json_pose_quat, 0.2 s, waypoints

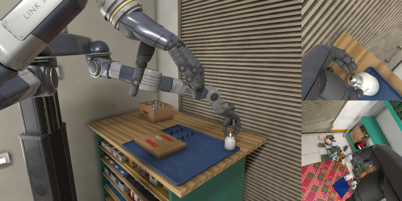R 483 -344 435, 0 0 -100, 100 0 0, 96, tips 15 -12 123, 21 106 124, 4 106 125, -13 107 122, -28 104 102. L 714 272 93, 0 0 -100, -83 -56 0, 38, tips 15 -20 124, 24 -73 126, 6 -73 125, -10 -40 66, -22 -39 59. Base. Camera 539 -701 510, -22 94 -25, 98 21 -4
{"right": {"position": [0.483, -0.344, 0.435], "rotation": [0.002, -0.707, -0.707, 0.000], "gripper": 0.096, "thumb": [0.015, -0.012, 0.123], "index": [0.021, 0.106, 0.124], "middle": [0.004, 0.106, 0.125], "ring": [-0.013, 0.107, 0.122], "little": [-0.028, 0.104, 0.102]}, "left": {"position": [0.714, 0.272, 0.093], "rotation": [0.000, -0.882, 0.472, 0.000], "gripper": 0.038, "thumb": [0.015, -0.020, 0.124], "index": [0.024, -0.073, 0.126], "middle": [0.006, -0.073, 0.125], "ring": [-0.010, -0.040, 0.066], "little": [-0.022, -0.039, 0.059]}, "base": [0.000, 0.000, 0.000]}

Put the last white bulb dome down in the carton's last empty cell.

{"right": {"position": [0.482, -0.345, 0.435], "rotation": [0.001, -0.707, -0.707, 0.000]}, "left": {"position": [0.714, 0.272, 0.092], "rotation": [0.001, -0.882, 0.472, 0.000], "thumb": [0.015, -0.021, 0.124], "ring": [-0.010, -0.041, 0.066], "little": [-0.021, -0.039, 0.060]}}
